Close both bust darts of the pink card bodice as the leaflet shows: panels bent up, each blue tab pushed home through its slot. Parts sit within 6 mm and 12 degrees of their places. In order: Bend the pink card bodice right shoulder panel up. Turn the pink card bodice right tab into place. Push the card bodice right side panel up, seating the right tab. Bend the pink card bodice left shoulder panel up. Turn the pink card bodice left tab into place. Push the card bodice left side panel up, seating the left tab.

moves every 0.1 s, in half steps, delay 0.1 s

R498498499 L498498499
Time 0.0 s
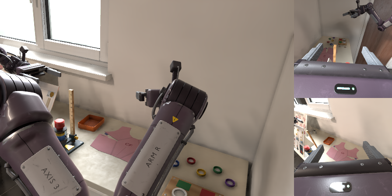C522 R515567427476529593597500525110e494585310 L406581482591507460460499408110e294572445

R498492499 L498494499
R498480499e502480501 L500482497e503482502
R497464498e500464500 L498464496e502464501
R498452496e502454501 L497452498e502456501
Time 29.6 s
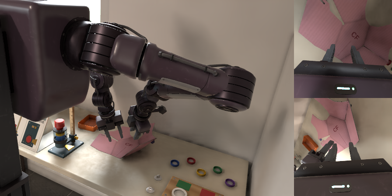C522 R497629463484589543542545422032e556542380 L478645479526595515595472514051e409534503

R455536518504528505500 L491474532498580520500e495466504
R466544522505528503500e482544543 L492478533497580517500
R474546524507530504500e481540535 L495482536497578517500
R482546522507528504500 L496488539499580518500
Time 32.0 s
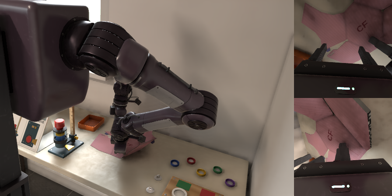C522 R486658476500583556498556417000e545564397 L476647498493600493527495404090e422533497

R533518464 L501514498
R536520459 L502510497e499522497
R536520459 L499510497e498524499
R530520464 Le498514499
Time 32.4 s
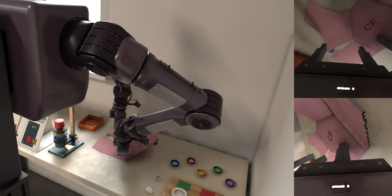C522 R491657472500583556498556417000e547562392 L476651499493600493527495404090e422536496

R524520470
R518520478
R513518482
hold
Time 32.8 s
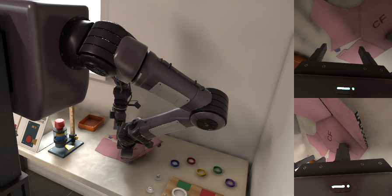C522 R494658469499582557498557418000e549559388 L476652499493600493527495404090e422538496

hold
hold
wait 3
L501500498
hold
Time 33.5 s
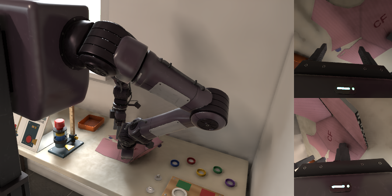C522 R494658468500582557498557418000e549559388 L476652499493600493527495404090e422538496

L501500498
hold
hold
R511500486495496497500 L498510496500496500500
R512486484495494497500 L497522494500492500500
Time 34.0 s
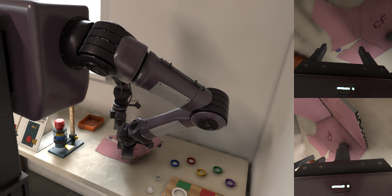C522 R494658468500582557498557418000e549559388 L476652499493600493527495404090e422538496

R507494492497496498500 L497526494
R502508501 L498522496
R496518502 L496516500
R496518500 L496510500
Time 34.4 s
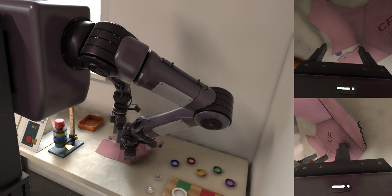C522 R497657466499584555502555416000e550558386 L477657498493600493530495405090e423542495

R497518498 L498506499
R497518498
hold
hold
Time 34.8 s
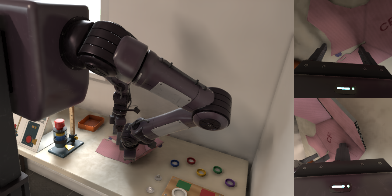C522 R497658466499583555502555417000e550558387 L476658498493600494531496405090e423543494

L504502486500498496500
L508502475501496491500
L506502474499496490500
L502502480501498491500
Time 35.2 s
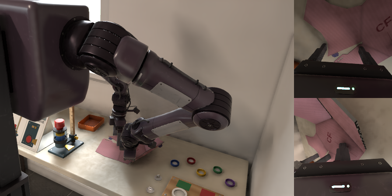C522 R497658466499583555502555417000e550558387 L477658495497600495533496406091e421543495

L501498487502500489500
L501496487501500487500
L501494487499500486500
L501496487499500486500
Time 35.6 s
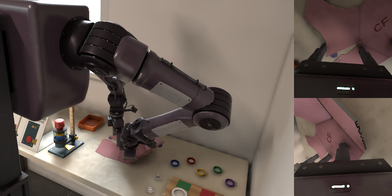C522 R497658466499584555502555417000e550558387 L477658495504600499533497406091e416542498

L503496488499500486500
L503496488498500487500
L503496488496498486500
L504494489495496485500
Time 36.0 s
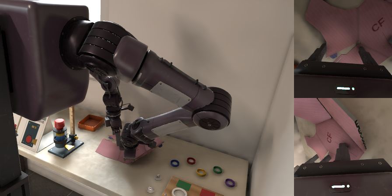C522 R497658466499583555502555417000e550558387 L477657495515599501534496406091e410541501

L506490490491492488500
L507486488488490493500
L507480488488492497500
L508476486487494502500
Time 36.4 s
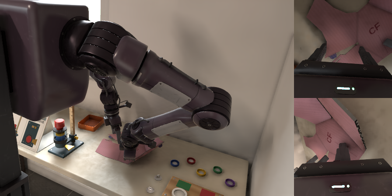C522 R497658466499583555502555417000e550558387 L478655495521598498540490409091e405541503

L506478485487498506500
L505482484488506509500
L505486484489508510500
L506486485490506508500
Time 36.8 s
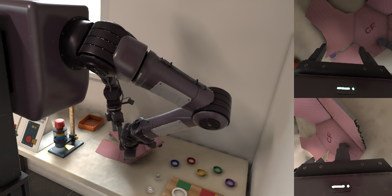C522 R497658466500583555502555417000e550558387 L478651494515599492540486409091e407539503

L505490487492504505500
L504496489
hold
L503500490497502498500
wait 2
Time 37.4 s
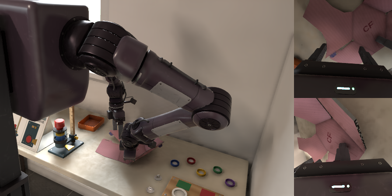C522 R497658466500583555502555417000e550558387 L479649493510599489539486409091e410537502

L507494481498500496460
L510488471499498495460
L510482467497496494460
L511480465495496492500
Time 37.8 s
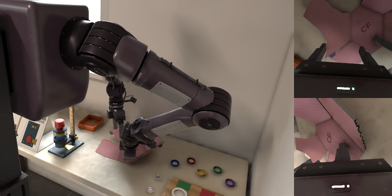C522 R497658466500584555502555416000e550558387 L479646492512599492541488409091e410536502

L513478466499492490500
L514478469501490487460
L514476476504488486460
L512476479506488485460
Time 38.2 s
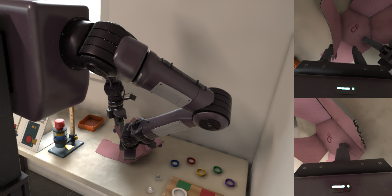C522 R497658467499583555501555417000e550558387 L482642486519598493544486411052e407535504

L513480478507488483500e491494504
L513488478506486485500e495502501
L511496481507488488500e498510499
L506502485506492490500
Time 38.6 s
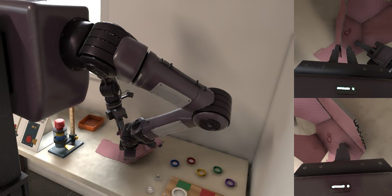C522 R497658467499583555501555417000e550558386 L485638481530595501551485415020e404535505

L500504493
L496504500
L494504503
L489504503
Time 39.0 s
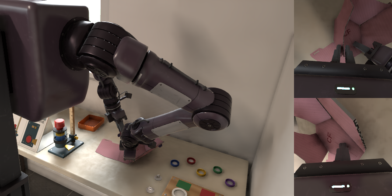C522 R497658467499583555501555417000e550558387 L486639479534594505553485417012e403536505

L474506505
L460510509
L462510510505500503500
L471510511510500506500
